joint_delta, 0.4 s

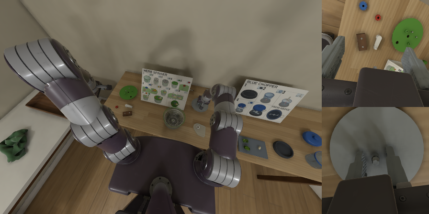R joints 6 76 9 64 0 17 -1, 604 -242 27, 25 -2 -97, -8 -100 0, 34. L joints 47 10 15 117 0 19 50, 332 475 318, 23 24 -94, 96 8 25, 94. Torso joints 891. Base. Camera 9 14 871, 50 10 -86, 20 -98 0

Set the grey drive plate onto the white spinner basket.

R500502501499499497501500 L500500500500500500501500
